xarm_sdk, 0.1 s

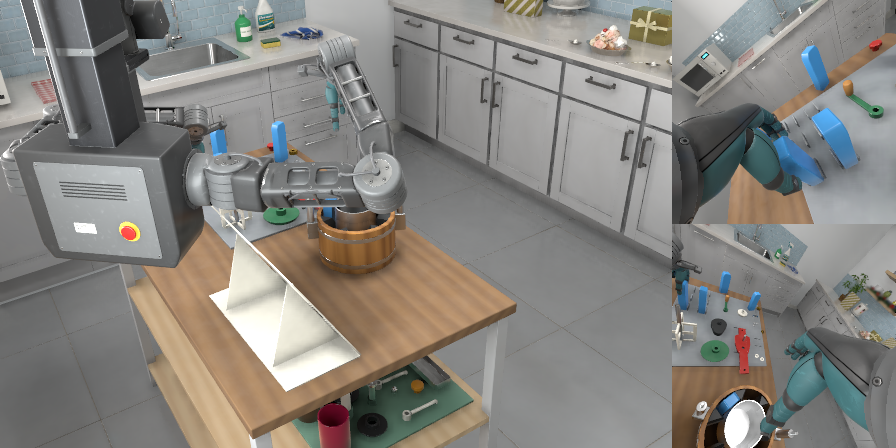R 401 -400 394, 0 0 -100, 98 17 0, 96, tips 15 -12 123, 21 106 124, 4 106 125, -13 107 122. L 596 112 131, 0 0 -100, -71 -71 0, 64, tips 15 -7 125, 24 -86 125, 6 -86 125, -10 -41 65. Base. Camera -1154 -788 1035, 83 22 -51, 22 -97 -6
right.set_servo_cartesian([400.7, -399.9, 394.0, -179.9, 0.0, 100.0])
right.set_gripper_position(850)
right.move_thumb(15.0, -12.0, 123.1)
right.move_index(21.1, 105.7, 124.2)
right.move_middle(4.0, 106.3, 125.3)
right.move_ring(-12.5, 106.7, 121.6)
left.set_servo_cartesian([596.3, 111.8, 130.9, 179.9, 0.3, -44.8])
left.set_gripper_position(568)
left.move_thumb(15.3, -7.2, 124.6)
left.move_index(23.8, -86.2, 125.3)
left.move_middle(6.1, -86.5, 125.0)
left.move_ring(-10.0, -40.7, 65.5)
base.move(0.0, 0.0, 0.0)

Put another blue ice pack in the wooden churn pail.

left.set_servo_cartesian([596.3, 111.8, 131.0, 179.9, 0.3, -44.9])
left.set_gripper_position(490)
left.move_thumb(15.3, -11.2, 124.6)
left.move_index(23.8, -81.2, 125.3)
left.move_middle(6.1, -81.5, 125.0)
left.move_ring(-9.9, -40.5, 64.9)
